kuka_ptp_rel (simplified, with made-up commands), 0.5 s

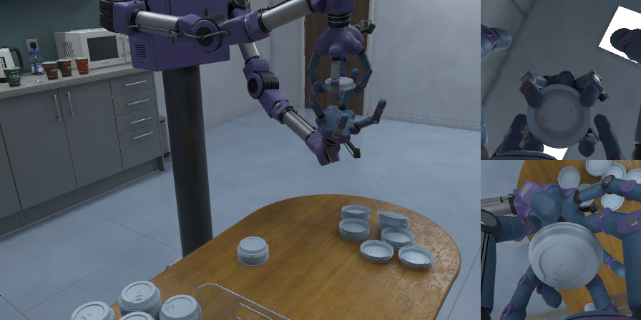R joints 73 -23 36 64 -144 141, 712 75 488, -10 20 -97, 48 -85 -23, 75, tips 0 -47 179, 47 0 179, 0 47 179, -48 0 179. L joints 32 -9 37 -49 93 -69, 755 64 473, 50 -29 82, 78 57 -27, 160, tips 0 90 179, 90 0 179, 0 -90 179, -90 0 179. Camera 1446 -919 734, -72 60 -35, 65 76 -5

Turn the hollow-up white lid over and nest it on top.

R: GRIP(75.4)
L: PTP_REL {A1 -1.12, A2 0.78, A3 -1.69, A4 -1.21, A5 3.76, A6 -1.91}
